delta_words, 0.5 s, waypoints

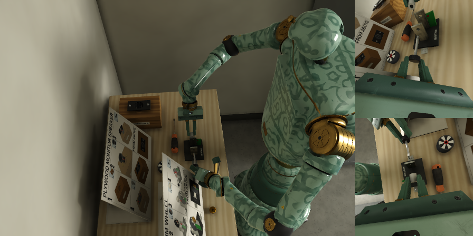R 1 1310 859, 3 86 -52, -100 0 -5, 17. L 15 1361 700, -49 56 67, 76 64 2, 26. Base. Camera 1415, -4 81 58, 100 5 0

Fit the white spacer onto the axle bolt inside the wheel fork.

R right 7 down 7 near 32 tipnear 9 close 17 L up 1 away 1 tipaway 0 close 26 B500500500
